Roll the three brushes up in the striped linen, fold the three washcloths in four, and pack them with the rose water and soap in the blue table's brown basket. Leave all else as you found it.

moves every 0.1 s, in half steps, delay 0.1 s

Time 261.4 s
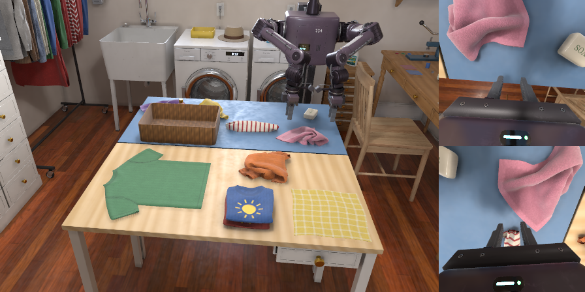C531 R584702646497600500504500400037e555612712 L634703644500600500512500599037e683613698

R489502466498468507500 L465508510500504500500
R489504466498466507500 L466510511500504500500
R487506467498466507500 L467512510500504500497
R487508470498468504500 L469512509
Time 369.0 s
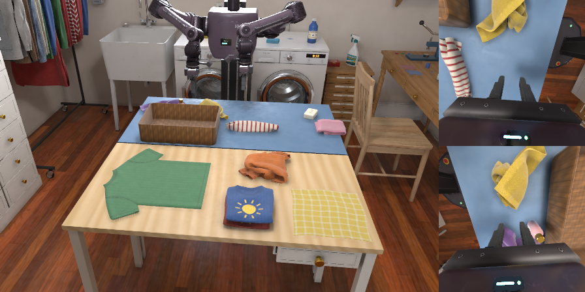C531 R466692706500600500489500401033e420595759 L531687702500600500511500599032e597595733

hold
hold
R511498511493504501500
R520498520484508502500
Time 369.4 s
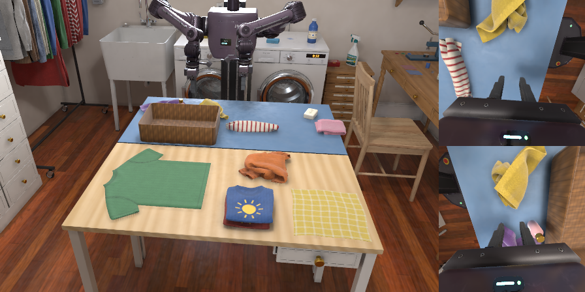C531 R466692706500600500489500401033e420595759 L531687702500600500511500599032e596595733

R524498524482510503500
R526498523482512503500
R526500520482512503500
R526500520481510505500
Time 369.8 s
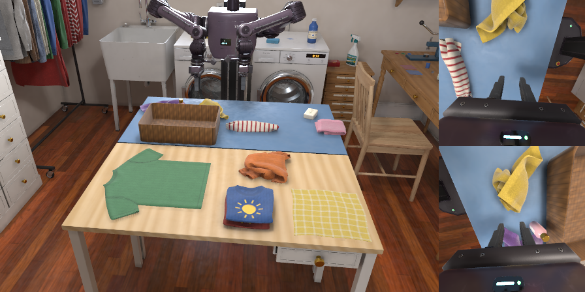C531 R471692710497599486480486403033e418595761 L531687703500600500511500599032e596595733

R526500520481512505500
R526500518481514505500
R528500516479514506500
R528500514479514506500
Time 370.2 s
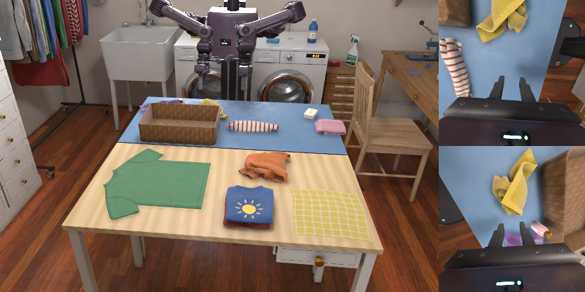C531 R477692714491596472472471408033e421594759 L531687702500600500511500599032e596595733

R529502511479514509500e560484469
R529504508477516510500e579482464
R531504507476520511500e601478464
R533506507476522511500e625478469
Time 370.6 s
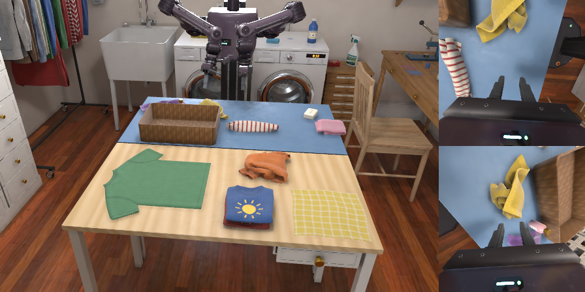C531 R482693716483590460466456417033e434590753 L531687702500600500511500599032e596595733

R532508506477522513500e637482478
R529510505477520513500e640492488
R525514506479518512500e627502498
R519514505483516511500e603516499
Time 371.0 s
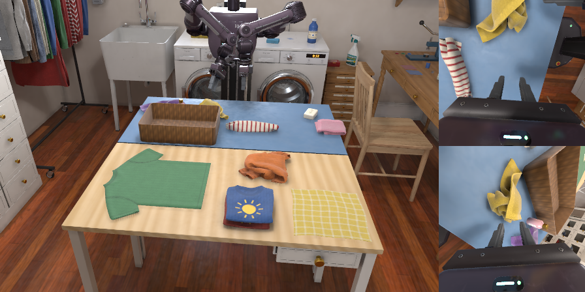C531 R490695716465578448458437434033e463586747 L532687702500600500511500599032e596595733

R515516503488512507500
R511518504491510505500
R503520500
R496522495498502501500
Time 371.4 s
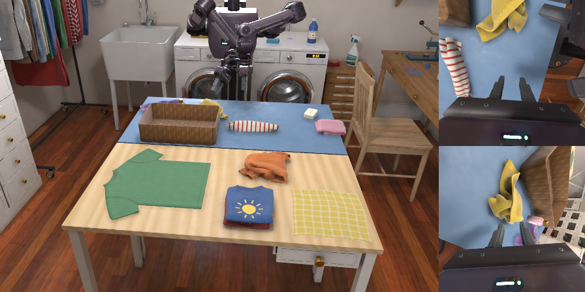C531 R493699717457571445456430443033e481591747 L532687702500600500511500599032e596595733

R487526487
R482526483
R486516488
hold
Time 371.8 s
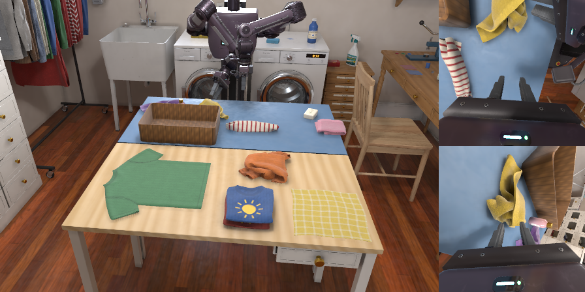C531 R491705714456571445456429444033e482595745 L532687702500600500511500599032e596595733

hold
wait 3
R500498503
hold
hold
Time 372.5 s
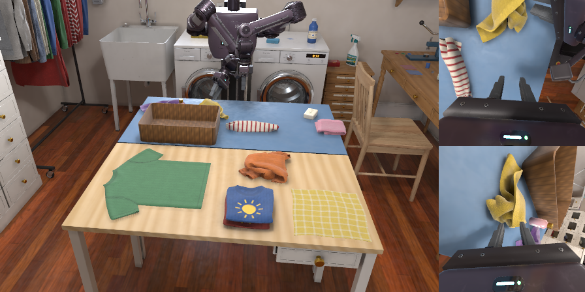C531 R491705713456571445456429444033e482595744 L532687702500600500511500599032e596595733

hold
R497502500
R494504495
R489506493499498498500
R488506491
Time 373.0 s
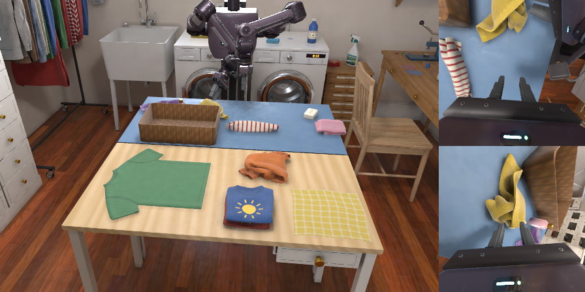C531 R490706713456571444456429444033e482595744 L532687702500600500511500599032e596595733

R486504488
R487502487
R487500487
R487500487
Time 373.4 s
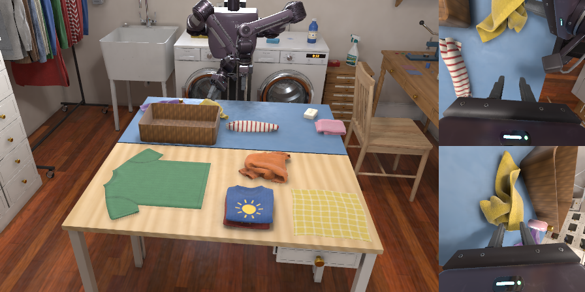C531 R488707710457571444456429444033e479596743 L532687702500600500511500599032e596595733

R490498490
R492498493
hold
hold
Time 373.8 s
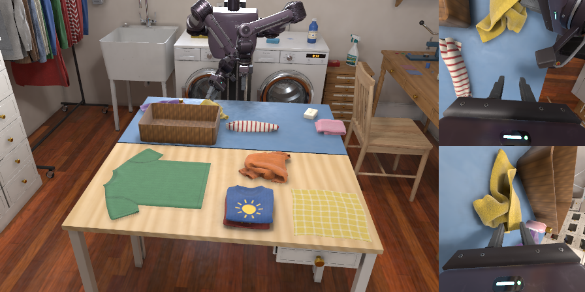C531 R485707707457571444456429444033e477595743 L532687702500600500511500599032e596595733

hold
R500500503498500501495
Re507498502
R497498502500500500500
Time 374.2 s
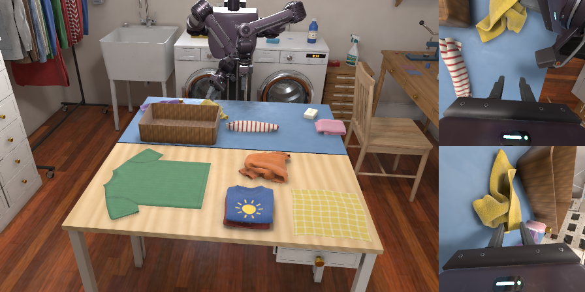C531 R486707707457570444457429445033e477596743 L532687702500600500511500599032e596595733

R497498502
R498498501500500500495
R500500503500500500495
R500500503500500500495
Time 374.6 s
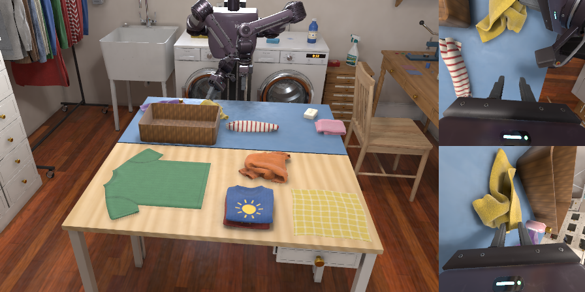C531 R485707707457570444457429444023e478595743 L532687702500600500511500599032e596595733

R500498503500500500495
R498498501500500500495
R498498501500500500495
R498500501500500500495
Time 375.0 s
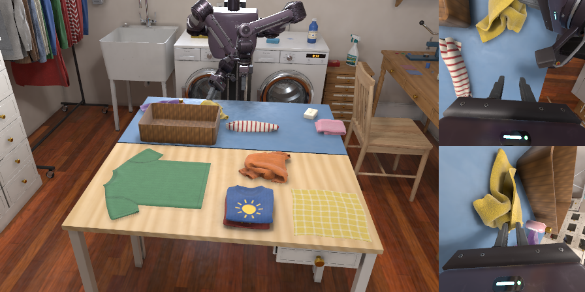C531 R485707707457571444457429444016e478595743 L532687702500600500511500599032e596595733

R500500503500500500496
R500498503500500500497
R500498503499500498497
hold
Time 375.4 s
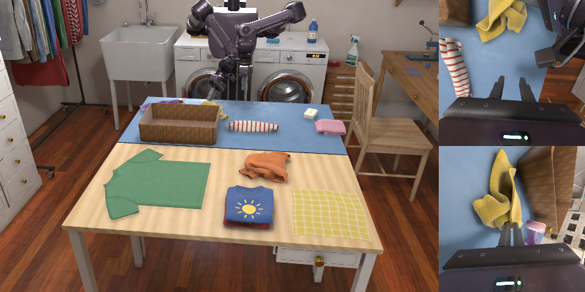C531 R485707707457571444457429444003e478595743 L532687702500600500511500599032e596595733

R498500501500500500497
hold
hold
R500498503500500500505
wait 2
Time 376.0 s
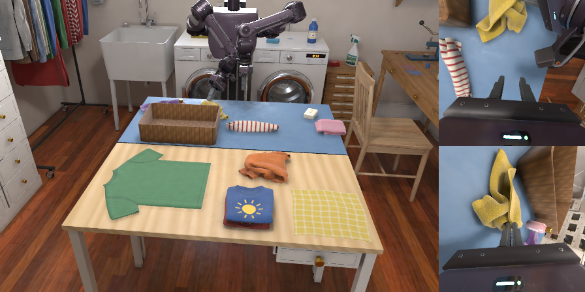C531 R485707707457571444457429444002e477595743 L532687702500600500511500599032e596595733

hold
hold
hold
R494490499504494495500 L491504492500494500500
R488482497507488489500 L485510481500488500500
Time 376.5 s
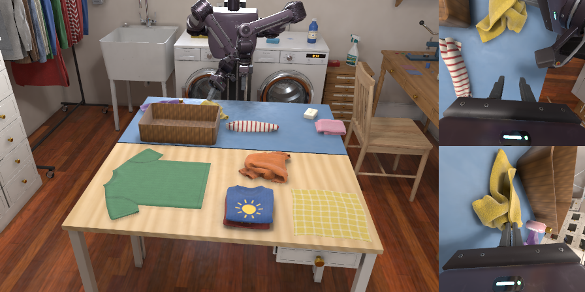C531 R485707707457571444457429444002e477595743 L532687702500600500511500599032e596595733

R485478494511484484500 L479514476500484500500
R485478494513484485500e401470516 L478514474499484498500
R484476495515482483500e381484519 L478514474499484498500
R485474494515480483500e366498526 L479516473500482500500
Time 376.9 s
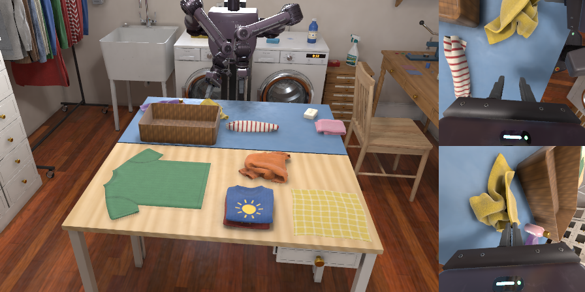C531 R483702706470578446457438435002e461588746 L528690697500600500501500600032e591598730

R484474492517480482500e363512535 L478518474500482500500
R481474492518480481500e367522544 L479518476498484501500
R479474493520480480500e378532549 L480520478498484501500
R482474493520480480500e397538547 L480520478500484500500
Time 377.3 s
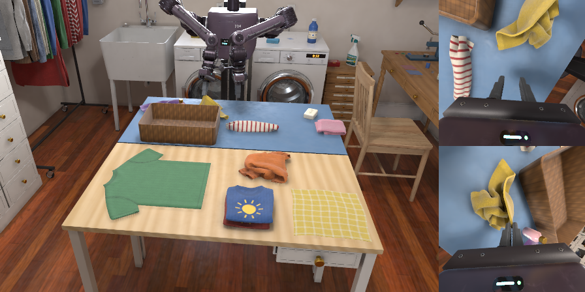C531 R479697704489588453460453421002e432589754 L523694691500600500488500599032e584601727

R482476493519480483500e422540540 L480518480500486500500
R483478491519480485500e442538532 L484516482498486501500
R482480493519482485500e461528525 L487516487498488501500
R486482495517486487500 L489514489500490500500
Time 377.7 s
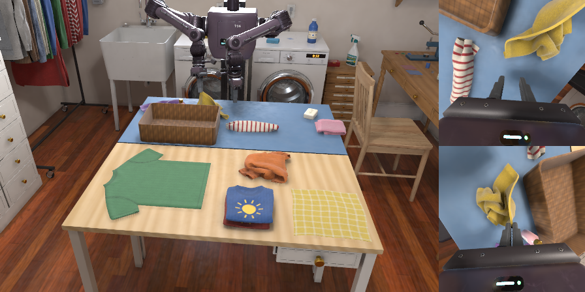C531 R475693702506593465466468411002e413597764 L519698687500600500478500597032e578605725

R488484494516488488500 L488514491500492500500
R489486496514488492500 L489512493500494500500
R493492498509492495500
R498496501 L501500502498498501500
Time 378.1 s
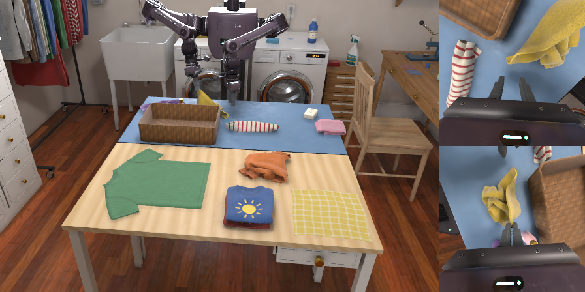C531 R471689700519596479475484405002e409599768 L515701683500600500470500595032e574608725

R502498503
hold
hold
hold
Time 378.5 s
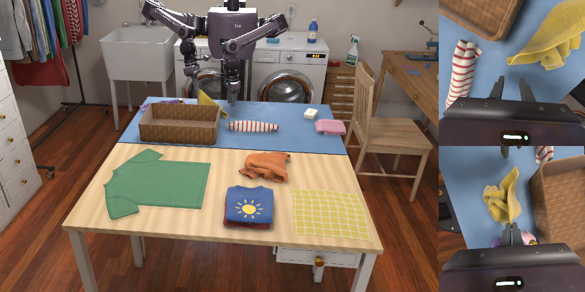C531 R471688700520596481476486404002e409599768 L515702683500600500469500595032e574608725

hold
R504500502
hold
hold
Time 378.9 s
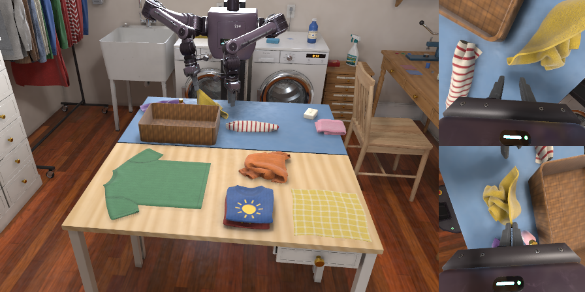C531 R471689700520596481476486404002e409599767 L515702683500600500469500595032e574608725

hold
L493504501496498498500
L482508499492498496505
L473514498492498496500
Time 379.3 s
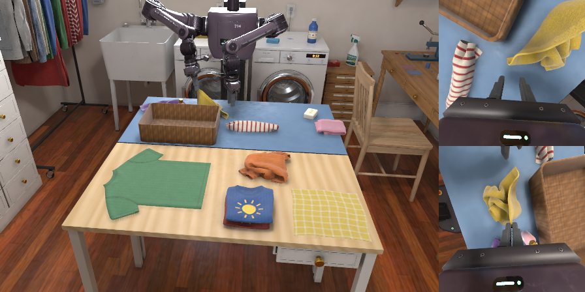C531 R471689700520596481476486404002e409599767 L515702683500600499469501595032e573609724

L473516498489496496507
L473522498490496497500
L476528498493498498500
L482530499
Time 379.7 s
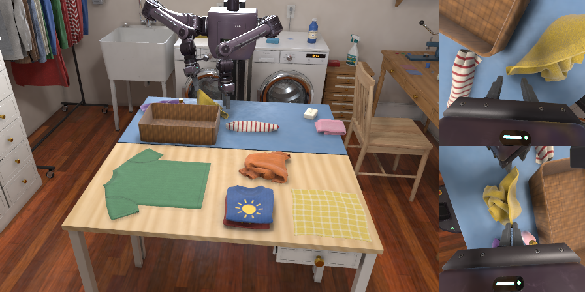C531 R471689700520596481476486404002e410599767 L508706682503600492467509594039e566611724

L487530500
L493528501
L496522501
hold
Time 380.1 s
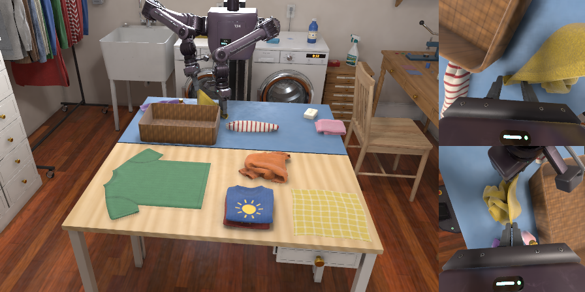C531 R471689700520596481476486404002e410599767 L504713682504599491466510594039e561616724

L502502503
hold
hold
hold
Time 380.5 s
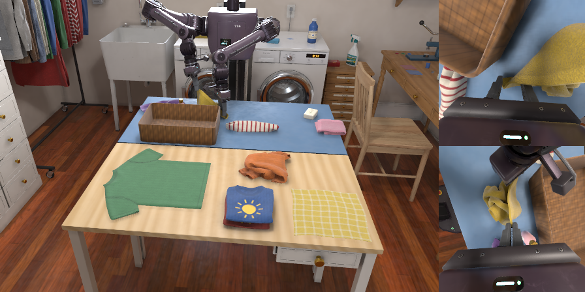C531 R471689700520596481476486404002e410599767 L504715682504599491466510594039e561617724

L503500500
L503504500
L502508503
L502510503498500501500
L501510502
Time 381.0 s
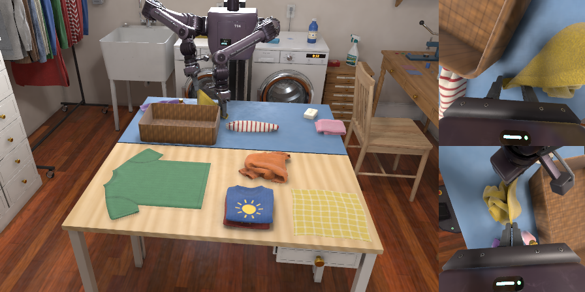C531 R471689700520596481476486404002e410599767 L504716682504599491466510594039e561618724

L501508502
L501508502
L502506503
hold
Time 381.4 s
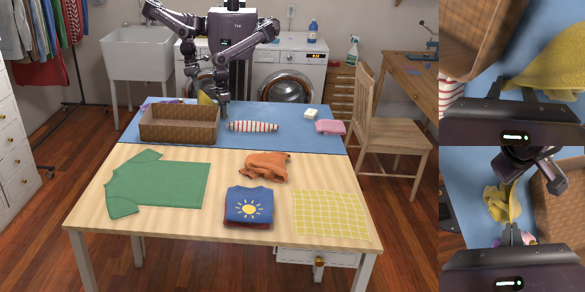C531 R471689700520596481476486404002e410599767 L504718682504599490466511594039e561619724

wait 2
L501502502
hold
L502502503
L504504502498498501495
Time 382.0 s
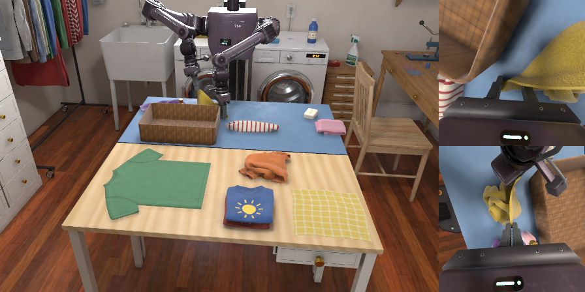C531 R471689700520596481476486404002e410599767 L504718682504599490466511594039e561619724

hold
L501502502500500500500
hold
L503504500500500500495
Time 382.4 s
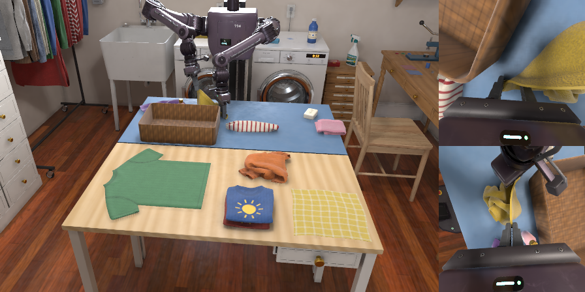C531 R471689700520596481476486404002e410599767 L504718682503599490466511593034e561619724

hold
L504502502500500500497
hold
L503502500497500500496
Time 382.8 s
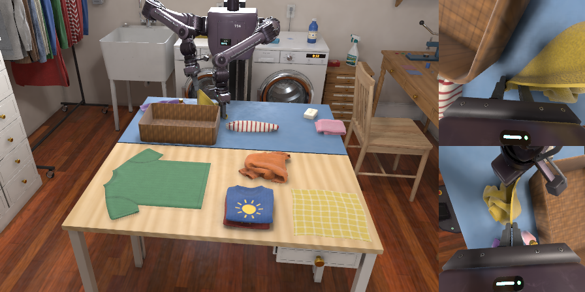C531 R471689700520596481476486404002e410599767 L504719682503600491466510594026e561620724

hold
L504502502500500500495
hold
L503502500500500500495
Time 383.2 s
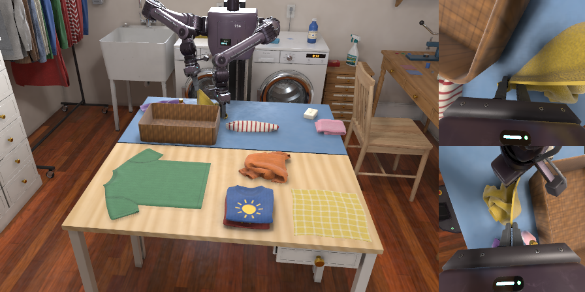C531 R471689700520596481476486404002e410599767 L504719682503599490466510594018e561620724

hold
L504504502498500501496
hold
hold
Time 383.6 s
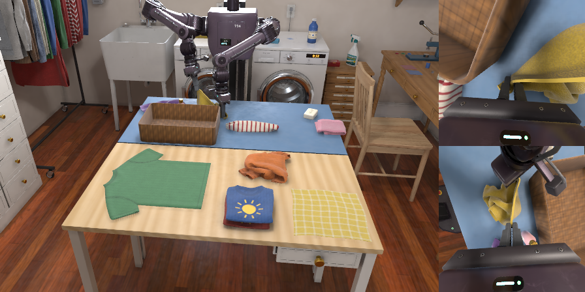C531 R471689700520596481476486404002e410599767 L504719682503599490466510594008e561620724

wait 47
L504504502499500498497
hold
hold
hold
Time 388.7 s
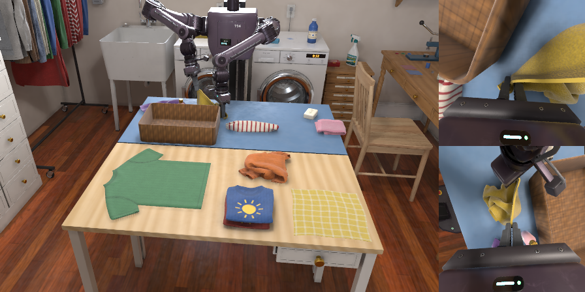C531 R471689700520596481476486404002e410599767 L504719682503599490466511593008e561620724

L504502502500500500497
hold
L504504502
L504504502500500500505
hold
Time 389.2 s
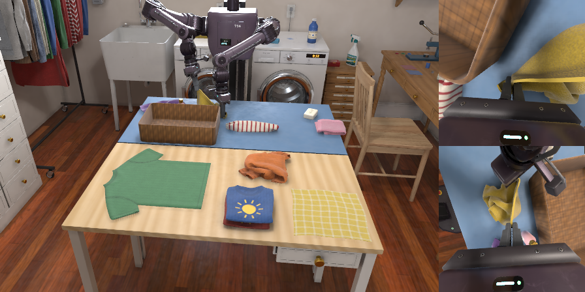C531 R471689700520596481476486404002e410599767 L504719682503599490466511593003e561620724

hold
hold
hold
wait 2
R504490502 L508484507500502497500
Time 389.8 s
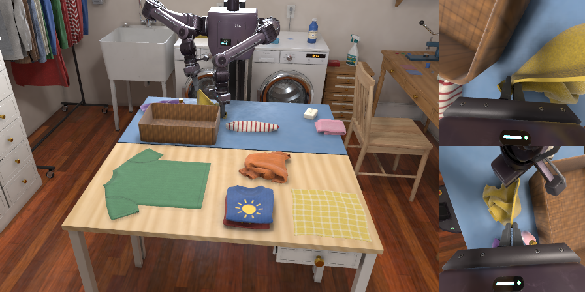C531 R471689700520596481476486404002e410599767 L504719682503599490466510594003e561620724

R505480504 L513462510500504497500
R508476507 L514450512500506500500
R506476508500498500500 L517448515501508502500
R508474507503498500500 L518448517503510500500
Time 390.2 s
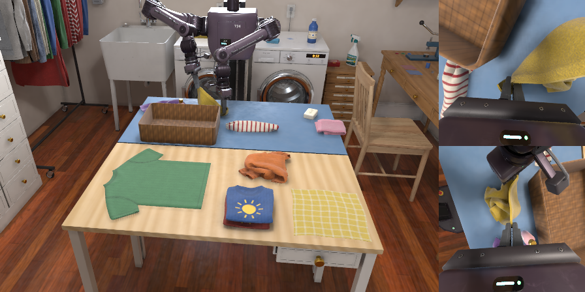C531 R472685701520596481476486404002e410598768 L506711683503599490470511595003e564615724

R509472505504496499500 L518448517504512499500
R509472505504494499500 L521446517506514501500
R511470507504494499500 L525444519507516502500e527462509
R513468507506494498500 L529444521506516501500
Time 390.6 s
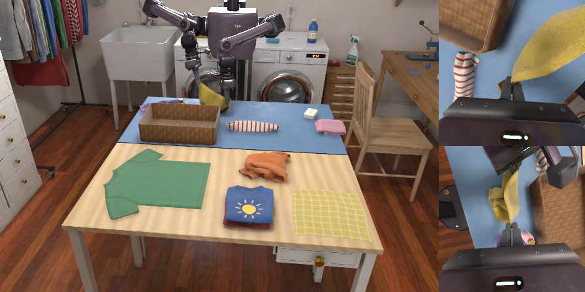C531 R473679701522596484479489403002e410596769 L510700687502600493479507597003e571608725

R513466507507494499500 L529442521506516501500e525456516
R515466509507494499500 L529440521506514501500e522450521
R516466508504496499500 L532440518503514500500e524456522
R518464507504496499500 L532442518503514500500e526460523
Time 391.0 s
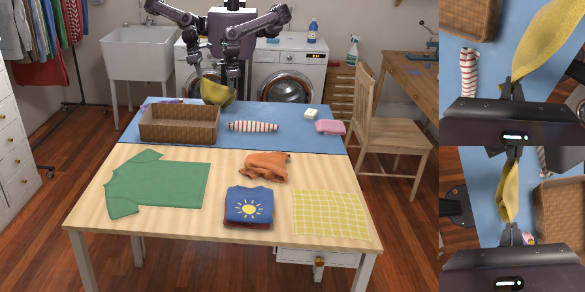C531 R476673703523597489483493402002e413593768 L515688690501600496489504599003e578598729

R523462507506494501500 L532442518504512499500e519454528
R526462508506494501500 L536442517504512499500e519456528
R525464506504494499500 L536442517503512500500e525466526
R525466506504496499500 L535446516503510500500e526474523
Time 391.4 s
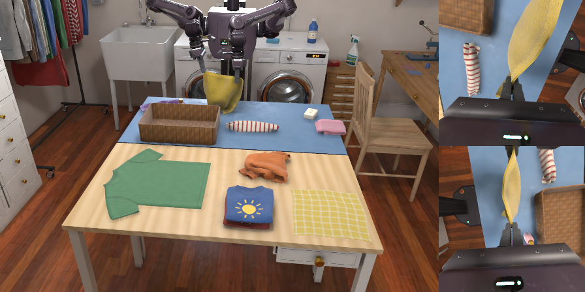C531 R481664704524597494487497401002e416589767 L523674694501600499500501600003e584588735

R525468506504496499500 L533450517503508500500e519468528
R526470508 L533452517502508499500e516462533
R525472506 L532454516500506500500e517470532
R526474505 L532458516500506500500
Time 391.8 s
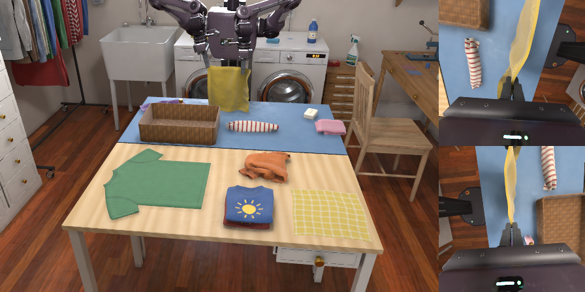C531 R486657705524597497489500401002e420586766 L531663697501600500506500600003e590580742

R529478505 L534458514
R529480505 L534462514500504500500
R528480504 L531466514500504500500e512480526
R518488504 L519478508e502484519
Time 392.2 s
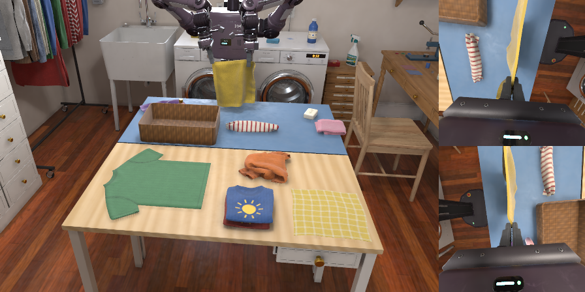C531 R492653705524597497489500401002e424584765 L538655700500600500509500600003e596576748

hold
L500500503
hold
hold
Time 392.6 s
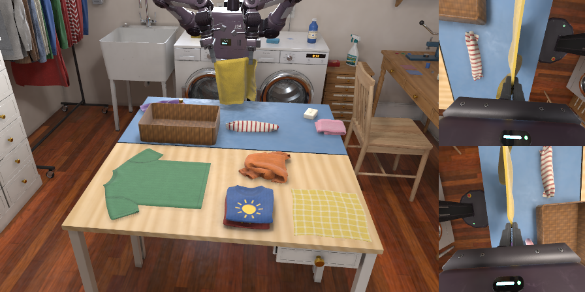C531 R494652705524597497489500401002e426583765 L539653700500600500510500600003e597574751

hold
R501496504
hold
hold
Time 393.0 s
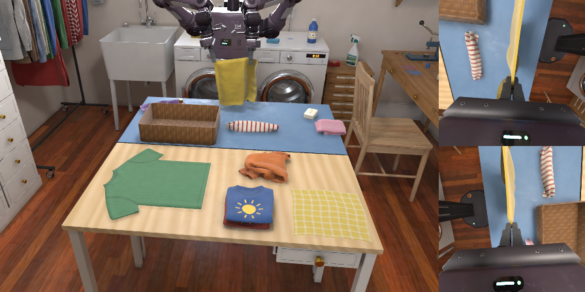C531 R494651705524597497489500401002e425583765 L539653700500600500510500600003e597574751

hold
hold
hold
hold
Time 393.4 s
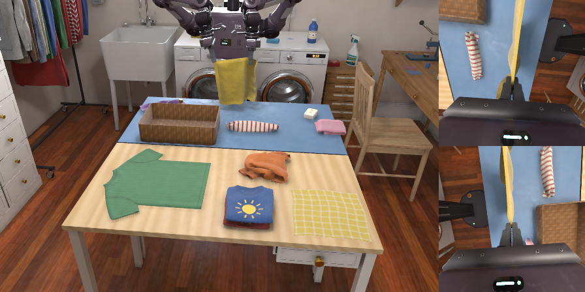C531 R493651705524597497489500401002e425583765 L539653700500600500510500600003e597574751

hold
hold
hold
hold
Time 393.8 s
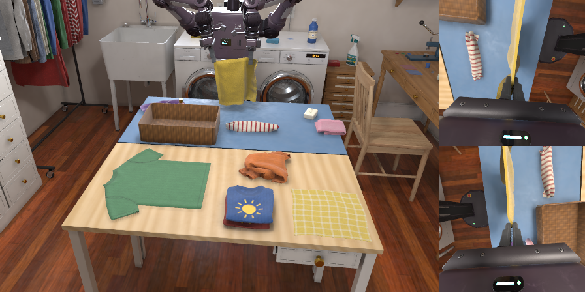C531 R494651705524597497489500401002e425583765 L539653700500600500510500600003e597574751

hold
hold
hold
hold
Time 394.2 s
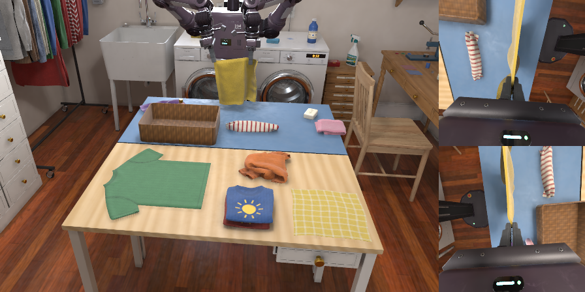C531 R494652705524597497489500401002e425583765 L539653700500600500510500600003e597574751

hold
hold
hold
hold
